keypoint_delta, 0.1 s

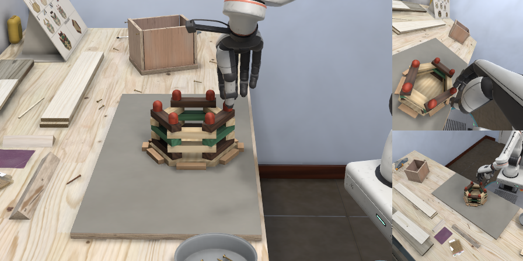R 72 570 1449, 0 100 0, -3 0 100, 32, tips 21 40 177, 30 93 178, 6 93 178, -18 94 173, -39 97 155. Base. Camera 736, 0 42 91, 100 1 0

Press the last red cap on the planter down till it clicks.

R499504492501501494500501503t500500500m500500500r500499500l500500500 B500500500
